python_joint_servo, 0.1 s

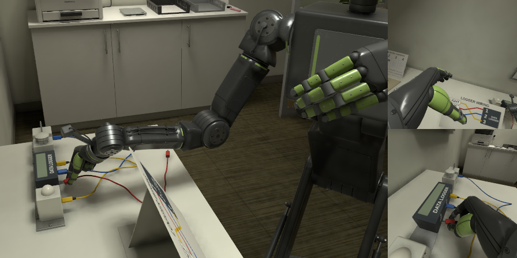R joints 26 15 24 70 -40 -81 111, 468 -600 49, 39 -31 -87, -63 -77 -1, 0, tips 11 37 124, 16 59 126, 6 45 63, -10 43 55, -22 42 51. L joints 64 22 -15 105 62 -89 56, 527 73 493, 4 -76 -64, -98 9 -17, 96, tips 15 12 123, 21 -106 124, 4 -106 125, -13 -107 122, -28 -104 102. Torso joints 445. Base. Camera 1120 249 719, -75 -49 -45, -56 83 2
right.servo_j([0.456, 0.269, 0.428, 1.228, -0.699, -1.421, 1.934])
right.gripper.move(0.000)
right.move_thumb(0.011, 0.037, 0.124)
right.move_index(0.016, 0.059, 0.126)
right.move_middle(0.006, 0.045, 0.063)
right.move_ring(-0.010, 0.043, 0.055)
right.move_little(-0.022, 0.042, 0.051)
left.servo_j([1.117, 0.378, -0.266, 1.827, 1.083, -1.550, 0.983])
left.gripper.move(0.096)
left.move_thumb(0.015, 0.012, 0.123)
left.move_index(0.021, -0.106, 0.124)
left.move_middle(0.004, -0.106, 0.125)
left.move_ring(-0.013, -0.107, 0.122)
left.move_little(-0.028, -0.104, 0.102)
torso.move(0.445)
base.move(0.000, 0.000, 0.000)

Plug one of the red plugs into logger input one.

right.servo_j([0.460, 0.271, 0.427, 1.222, -0.699, -1.415, 1.937])
right.move_thumb(0.020, 0.060, 0.115)
right.move_index(0.020, 0.035, 0.116)
right.move_ring(-0.010, 0.044, 0.055)
right.move_little(-0.021, 0.041, 0.051)
left.servo_j([1.118, 0.377, -0.267, 1.825, 1.083, -1.549, 0.982])
